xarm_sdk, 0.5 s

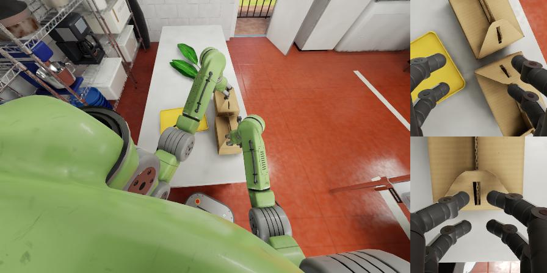R 464 30 170, 25 14 -96, 50 -87 0, 17, tips 18 -17 147, 18 17 146, -18 16 146, -18 -17 146. L 624 201 303, 43 0 -90, 7 -100 3, 69, tips 19 42 147, 18 -43 147, -18 -42 147, -18 43 147. Base. Camera 93 29 818, 44 21 -87, 43 -90 0
right.set_servo_cartesian([463.8, 30.1, 170.1, 179.9, -16.9, 29.8])
right.set_gripper_position(118)
right.move_thumb(18.3, -16.8, 146.6)
right.move_index(18.4, 16.7, 146.4)
right.move_middle(-18.4, 16.3, 146.4)
right.move_ring(-18.4, -16.6, 146.2)
left.set_servo_cartesian([623.9, 201.3, 303.0, 178.1, -25.1, 4.7])
left.set_gripper_position(465)
left.move_thumb(18.8, 42.3, 147.1)
left.move_index(18.4, -42.7, 146.9)
left.move_middle(-18.4, -42.2, 147.0)
left.move_ring(-18.4, 43.1, 147.0)
base.move(0.0, 0.0, 0.0)

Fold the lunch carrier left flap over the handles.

right.set_servo_cartesian([444.0, 18.8, 216.6, 179.9, -16.8, 29.7])
right.set_gripper_position(125)
right.move_thumb(18.4, -16.2, 146.1)
right.move_index(18.4, 17.2, 146.2)
right.move_middle(-18.4, 16.9, 146.1)
right.move_ring(-18.4, -17.0, 146.3)
left.set_servo_cartesian([623.6, 201.2, 303.2, 178.1, -25.2, 4.7])
left.set_gripper_position(469)
left.move_thumb(18.8, 42.5, 147.1)
left.move_index(18.4, -43.5, 146.9)
left.move_middle(-18.4, -42.5, 147.0)
left.move_ring(-18.4, 43.4, 147.0)
base.move(0.1, -0.2, 0.0)
